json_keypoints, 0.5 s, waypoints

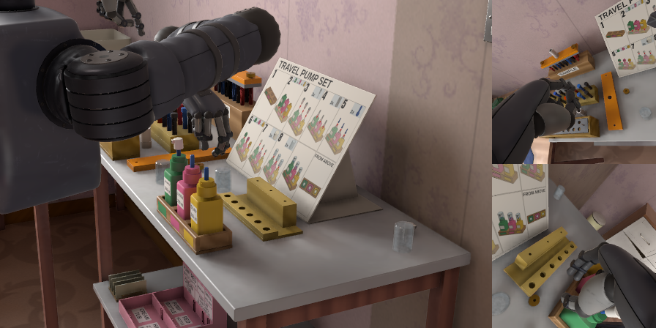R 468 38 953, 1 0 -100, -2 -100 0, 28, tips 15 25 124, 23 69 125, 7 68 126, -10 40 66, -21 39 60. L 441 330 1144, 0 0 -100, -100 -9 0, 0, tips 33 -78 95, 29 -110 122, 5 -41 64, -10 -38 59, -22 -37 55. Base. Camera -430 -1013 1413, 65 68 -34, 73 -68 1
{"right": {"points": [466.3, 38.3, 1073.1, 468.6, 61.9, 953.1, 467.5, 14.0, 953.2], "thumb": [14.9, 25.2, 124.4], "index": [23.4, 68.6, 125.4], "middle": [6.7, 67.7, 125.6], "ring": [-9.8, 40.2, 66.2], "little": [-21.0, 39.0, 59.7]}, "left": {"points": [440.5, 330.1, 1264.1, 430.5, 329.1, 1144.1, 450.5, 330.9, 1144.1], "thumb": [32.6, -77.8, 94.9], "index": [28.6, -109.9, 121.7], "middle": [5.0, -40.5, 63.7], "ring": [-9.5, -38.1, 58.9], "little": [-22.0, -37.5, 54.8]}, "base": [0.0, 0.0, 0.000]}

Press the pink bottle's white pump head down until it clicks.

{"right": {"points": [476.4, 70.5, 1051.9, 463.8, 89.5, 931.7, 493.2, 52.2, 932.1], "thumb": [15.2, 25.7, 124.5], "index": [23.4, 68.7, 125.4], "middle": [6.7, 67.9, 125.7], "ring": [-10.6, 40.2, 65.8], "little": [-20.7, 39.0, 59.7]}, "left": {"points": [441.0, 329.6, 1263.8, 430.9, 328.7, 1143.8, 450.8, 330.4, 1143.8], "thumb": [33.1, -78.5, 94.7], "index": [28.9, -109.3, 121.7], "middle": [5.0, -40.5, 63.6], "ring": [-9.6, -37.6, 59.0], "little": [-21.7, -37.7, 55.2]}, "base": [-0.2, 0.0, 0.000]}
